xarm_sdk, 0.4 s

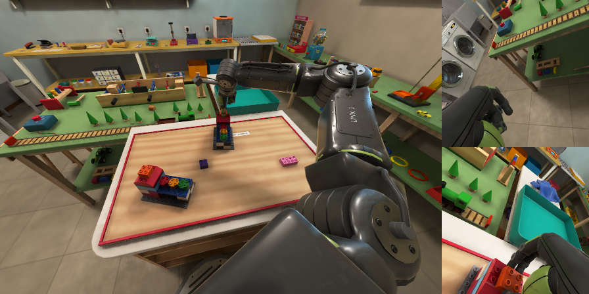R 555 -396 127, -1 -1 -100, 81 -59 -1, 27, tips 14 24 124, 23 65 125, 6 66 125, -10 43 56, -22 42 51. L 547 375 130, -4 -1 -100, -99 -16 4, 33, tips 15 -14 110, 15 -80 111, 6 -44 74, -10 -41 66, -22 -40 59. Base. Head -36 45. Camera 86 -46 485, 57 -41 -71, -58 -81 0
right.set_servo_cartesian([554.6, -395.9, 126.9, -179.6, 0.7, 53.9])
right.set_gripper_position(236)
right.move_thumb(14.2, 23.8, 123.8)
right.move_index(23.4, 65.3, 125.4)
right.move_middle(6.3, 65.6, 124.9)
right.move_ring(-9.9, 43.4, 55.6)
right.move_little(-21.9, 42.0, 50.6)
left.set_servo_cartesian([547.4, 375.0, 129.8, 177.6, -0.2, -80.6])
left.set_gripper_position(295)
left.move_thumb(15.3, -13.7, 109.8)
left.move_index(15.4, -80.3, 110.8)
left.move_middle(6.4, -43.8, 73.8)
left.move_ring(-9.7, -40.6, 65.7)
left.move_little(-21.6, -39.6, 59.1)
base.move(0.0, 0.0, 0.0)
head.move(-35.7, 45.1)

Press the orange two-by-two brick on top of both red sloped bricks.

right.set_servo_cartesian([555.0, -397.5, 138.7, -179.3, 0.7, 53.9])
right.set_gripper_position(557)
right.move_thumb(15.1, 3.1, 123.9)
right.move_index(23.5, 86.6, 125.3)
right.move_middle(6.3, 87.6, 124.8)
right.move_ring(-9.9, 41.4, 59.6)
right.move_little(-21.9, 40.5, 54.1)
left.set_servo_cartesian([548.5, 373.8, 129.9, 177.5, -0.2, -80.6])
left.set_gripper_position(299)
left.move_thumb(15.2, -13.3, 110.1)
left.move_index(15.5, -80.8, 110.5)
left.move_middle(6.4, -43.8, 73.9)
left.move_ring(-9.7, -40.6, 65.2)
left.move_little(-21.4, -39.6, 59.2)
base.move(0.0, -0.1, 0.0)
